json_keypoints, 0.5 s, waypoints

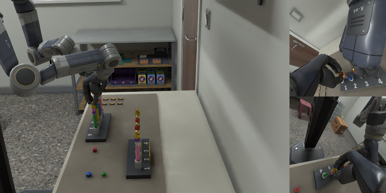R 410 -84 939, 0 0 -100, -69 72 0, 11, tips 15 34 124, 23 60 125, 6 60 125, -10 40 66, -21 39 60. L 412 29 939, 0 0 -100, -97 -25 0, 12, tips 15 -33 124, 24 -60 126, 6 -60 125, -10 -40 66, -21 -39 59. Base. Camera 631 -1271 1462, -1 92 -39, 100 0 -3
{"right": {"points": [410.7, -84.3, 1058.8, 421.1, -95.2, 938.8, 399.6, -72.8, 938.9], "thumb": [14.9, 33.7, 124.5], "index": [23.5, 59.8, 125.5], "middle": [6.5, 59.7, 125.2], "ring": [-9.8, 40.3, 65.7], "little": [-21.1, 38.9, 59.6]}, "left": {"points": [411.5, 28.9, 1058.7, 396.2, 25.1, 938.7, 427.2, 33.1, 938.7], "thumb": [15.0, -33.1, 124.3], "index": [23.8, -59.9, 125.7], "middle": [6.2, -60.4, 125.1], "ring": [-9.7, -40.1, 66.1], "little": [-21.0, -39.0, 59.4]}, "base": [0.0, 0.0, 0.000]}

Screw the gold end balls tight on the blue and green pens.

{"right": {"points": [412.0, -83.1, 1057.8, 416.3, -91.6, 937.8, 407.0, -73.9, 937.9], "thumb": [15.0, 41.0, 122.9], "index": [23.7, 54.7, 124.9], "middle": [6.5, 54.6, 124.8], "ring": [-9.9, 40.6, 65.2], "little": [-20.9, 38.8, 59.6]}, "left": {"points": [412.0, 28.6, 1057.9, 401.9, 29.1, 937.9, 421.9, 28.5, 937.9], "thumb": [15.1, -40.4, 122.8], "index": [23.1, -53.9, 125.1], "middle": [6.2, -56.6, 124.5], "ring": [-9.7, -40.1, 65.1], "little": [-20.7, -38.9, 59.5]}, "base": [-0.2, 0.1, 0.000]}
